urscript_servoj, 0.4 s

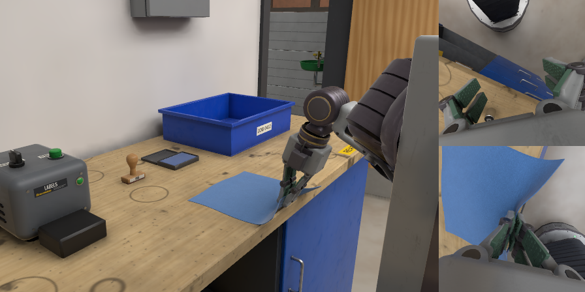R joints -53 2 86 138 62 -97 -91, 48 -635 29, 22 -22 -95, -67 68 -31, 2. L joints 90 22 -83 98 91 -97 76, 507 -19 134, 0 0 -100, 0 100 0, 112. Torso joints 315. Camera 315 139 413, -13 -94 -31, -99 13 0
servoj([-0.9248, 0.0262, 1.5078, 2.4003, 1.0809, -1.6924, -1.5812]) # right
rq_move(250) # right
servoj([1.5785, 0.3841, -1.4463, 1.7089, 1.5958, -1.6967, 1.3277]) # left
rq_move(0) # left
set_torso([0.315])

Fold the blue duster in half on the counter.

servoj([-0.9852, 0.3413, 1.4648, 2.2237, 1.1777, -1.9633, -1.4036]) # right
rq_move(255) # right
